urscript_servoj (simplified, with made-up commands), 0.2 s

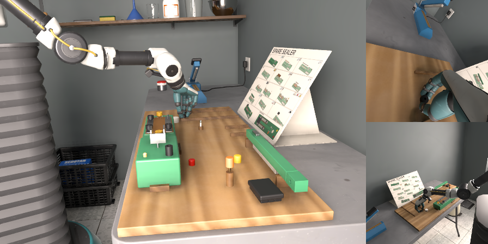R joints 38 2 49 25 -56 -40, 617 -194 33, 0 1 -100, 86 51 0, 12, tips 15 31 124, 24 58 126, 6 58 125, -9 40 59, -21 40 53. Torso joints 397. Base. Camera 121 -1201 315, 42 87 -27, 89 -45 -5
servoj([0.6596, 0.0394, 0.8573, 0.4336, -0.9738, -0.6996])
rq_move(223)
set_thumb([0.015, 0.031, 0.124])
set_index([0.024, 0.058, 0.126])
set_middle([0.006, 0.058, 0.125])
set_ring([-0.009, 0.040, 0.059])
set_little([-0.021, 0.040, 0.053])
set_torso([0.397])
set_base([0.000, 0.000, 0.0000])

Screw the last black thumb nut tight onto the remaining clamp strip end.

servoj([0.6476, 0.0441, 0.9278, 0.4336, -1.0355, -0.6918])
rq_move(255)
set_thumb([0.016, 0.041, 0.122])
set_index([0.023, 0.052, 0.124])
set_middle([0.006, 0.056, 0.124])
set_ring([-0.009, 0.041, 0.057])
set_little([-0.021, 0.041, 0.052])
set_base([0.000, 0.000, -0.0003])
